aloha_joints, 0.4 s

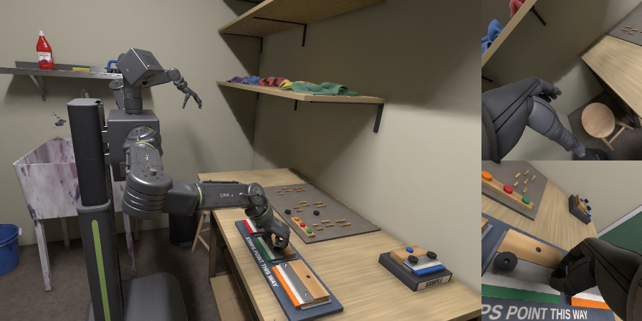R joints 105 99 -120 113 50 -52 58, 426 -498 57, 1 0 -100, 89 -46 1, 8, tips 14 25 104, 14 55 105, 5 38 58, -8 35 52, -18 34 47. L joints 38 119 -15 109 115 -69 10, 379 448 372, 0 0 -100, -100 0 0, 81, tips 13 10 103, 18 -89 104, 3 -90 105, -11 -90 102, -24 -88 86. Torso joints 666. Base. Camera 27 -1065 559, 39 87 -31, 92 -40 6
[0.668, 2.076, -0.264, 1.896, 2.005, -1.213, 0.172, 1.00, 0.013, 0.010, 0.103, 0.018, -0.089, 0.104, 0.003, -0.090, 0.105, -0.011, -0.090, 0.102, -0.024, -0.088, 0.086, 1.830, 1.721, -2.103, 1.981, 0.864, -0.909, 1.016, 0.10, 0.014, 0.025, 0.104, 0.014, 0.055, 0.105, 0.005, 0.038, 0.058, -0.008, 0.035, 0.052, -0.018, 0.034, 0.047, 0.666, 0.000, 0.000, 0.000]

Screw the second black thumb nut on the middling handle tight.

[0.667, 2.076, -0.264, 1.896, 2.005, -1.213, 0.172, 1.00, 0.013, 0.010, 0.103, 0.018, -0.089, 0.104, 0.003, -0.090, 0.105, -0.011, -0.090, 0.102, -0.024, -0.088, 0.086, 1.829, 1.722, -2.104, 1.980, 0.863, -0.909, 1.017, 0.21, 0.006, 0.020, 0.104, 0.017, 0.059, 0.105, 0.005, 0.038, 0.058, -0.008, 0.035, 0.052, -0.018, 0.034, 0.048, 0.666, 0.000, 0.000, 0.000]
